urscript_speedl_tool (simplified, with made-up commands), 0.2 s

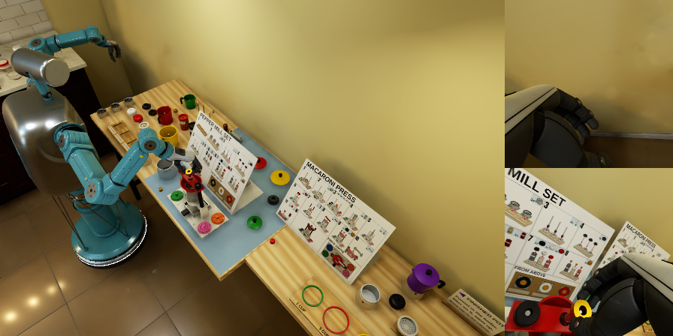R -255 938 823, 1 100 0, 98 0 18, 21, tips 15 28 125, 24 63 125, 7 64 125. L -839 994 1794, 0 100 1, -16 1 -99, 33, tips 15 -23 124, 24 -71 125, 6 -71 125. Base. Camera 1199, 0 75 67, 100 0 0

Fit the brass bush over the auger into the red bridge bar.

right: speedl(in_tool([-0.001, 0.000, 0.014, 0.00, 0.00, 0.00]), a=5)
right: rq_move(239)
right: set_thumb([0.000, 0.000, 0.000])
right: set_index([0.000, 0.000, 0.000])
right: set_middle([0.000, 0.000, 0.000])
left: speedl(in_tool([0.000, 0.000, 0.000, 0.00, 0.00, 0.00]), a=5)
left: rq_move(168)
left: set_thumb([0.000, 0.000, 0.000])
left: set_index([0.000, 0.000, 0.000])
left: set_middle([0.000, 0.000, 0.000])
set_base([0.000, 0.000, 0.00])
